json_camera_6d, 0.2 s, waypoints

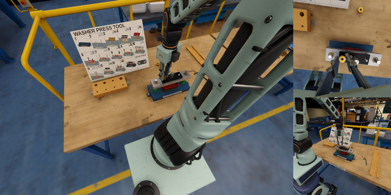R 94 -121 640, 0 52 85, 75 -57 35, 25. Base. Camera 626, 0 -53 -85
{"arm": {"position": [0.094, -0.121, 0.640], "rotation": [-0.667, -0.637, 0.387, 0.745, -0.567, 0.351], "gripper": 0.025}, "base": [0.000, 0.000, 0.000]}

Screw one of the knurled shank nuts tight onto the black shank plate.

{"arm": {"position": [0.095, -0.119, 0.639], "rotation": [-0.255, -0.821, 0.511, 0.967, -0.214, 0.139], "gripper": 0.016}, "base": [0.000, 0.000, 0.000]}
